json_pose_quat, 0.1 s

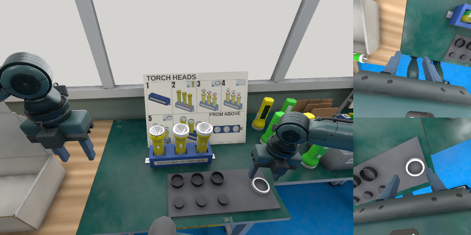R 378 -301 71, 0 0 -100, -17 -99 0, 64. L 379 216 221, 0 0 -100, -1 -100 0, 52. Base. Head -4 40. Camera 114 -6 550, 76 -5 -64, -7 -100 0
{"right": {"position": [0.378, -0.301, 0.071], "rotation": [0.002, 0.996, -0.084, -0.001], "gripper": 0.064}, "left": {"position": [0.379, 0.216, 0.221], "rotation": [0.002, 1.000, -0.004, -0.001], "gripper": 0.052}, "base": [0.000, 0.000, 0.000], "head": [-0.070, 0.699]}

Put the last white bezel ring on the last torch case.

{"right": {"position": [0.374, -0.309, 0.052], "rotation": [0.002, 1.000, -0.001, -0.001]}, "head": [-0.068, 0.699]}
